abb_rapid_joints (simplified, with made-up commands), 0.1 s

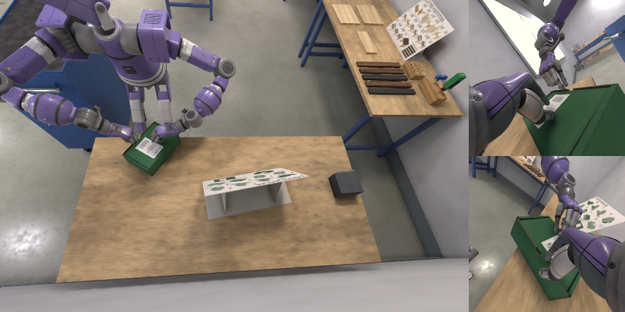R joints 113 37 -113 117 83 -29 -8, 376 19 93, 0 5 -100, 4 100 5, 9, tips 15 30 125, 15 64 125, 6 44 74, -10 40 66. L joints 25 69 -29 117 134 -30 -85, 384 144 104, 22 -53 -82, -31 76 -57, 5, tips 15 -33 124, 15 -63 125, 7 -43 74, -10 -40 66. Torso joints 445. Base. Camera 934 433 1039, -44 9 -89, 4 100 8
T_ROB_R: MoveAbsJ [112.6,36.8,-113.2,117.2,82.9,-29.4,-8.4], v10, fine, tool0;
T_ROB_R: g_MoveTo 9.4;
T_ROB_R: Set_thumb [15.1,29.6,124.6];
T_ROB_R: Set_index [15.0,64.3,125.1];
T_ROB_R: Set_middle [6.4,43.7,74.3];
T_ROB_R: Set_ring [-10.0,40.1,66.3];
T_ROB_L: MoveAbsJ [25.3,68.8,-29.3,117.3,134.1,-30.3,-85.2], v10, fine, tool0;
T_ROB_L: g_MoveTo 4.9;
T_ROB_L: Set_thumb [15.5,-33.2,124.0];
T_ROB_L: Set_index [15.2,-63.0,125.4];
T_ROB_L: Set_middle [6.7,-43.4,74.3];
T_ROB_L: Set_ring [-9.9,-40.1,65.5];
Set_torso [445.0];
Set_base [0.0,0.0,0.0];

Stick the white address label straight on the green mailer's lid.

T_ROB_R: MoveAbsJ [113.5,36.7,-112.5,117.6,83.8,-30.4,-8.1], v40, fine, tool0;
T_ROB_R: g_MoveTo 8.7;
T_ROB_R: Set_thumb [14.8,29.4,124.0];
T_ROB_R: Set_index [15.1,64.2,125.5];
T_ROB_R: Set_middle [6.3,43.7,73.9];
T_ROB_R: Set_ring [-9.9,40.2,66.4];
T_ROB_L: MoveAbsJ [24.7,69.8,-28.4,118.3,134.7,-29.9,-84.8], v40, fine, tool0;
T_ROB_L: g_MoveTo 9.7;
T_ROB_L: Set_thumb [14.5,-28.2,125.0];
T_ROB_L: Set_index [15.7,-62.6,125.4];
T_ROB_L: Set_middle [6.6,-43.3,74.2];
T_ROB_L: Set_ring [-9.8,-40.1,65.6];
Set_base [0.2,0.1,0.0];
